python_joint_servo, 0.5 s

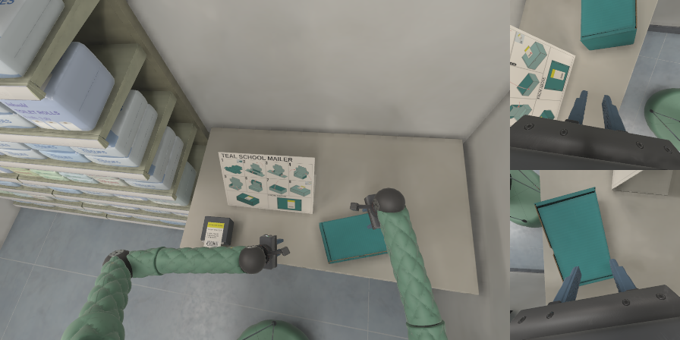R joints 36 22 -42 89 48 -99 -88, 795 -104 189, -3 15 -99, 79 61 6, 53. L joints 14 43 -51 129 15 -79 -5, 552 139 175, 48 -12 -87, -82 -40 -40, 28. Torso joints 939. Base. Camera 430 -79 1325, 28 36 -89, 49 -85 -19
right.servo_j([0.636, 0.392, -0.730, 1.554, 0.832, -1.724, -1.530])
right.gripper.move(0.053)
left.servo_j([0.241, 0.752, -0.897, 2.246, 0.263, -1.380, -0.093])
left.gripper.move(0.028)
torso.move(0.939)
base.move(0.000, 0.000, 0.000)

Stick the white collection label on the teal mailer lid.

right.servo_j([0.637, 0.391, -0.730, 1.546, 0.833, -1.722, -1.534])
left.servo_j([-0.034, 1.111, -0.865, 2.371, -0.091, -0.994, -0.033])
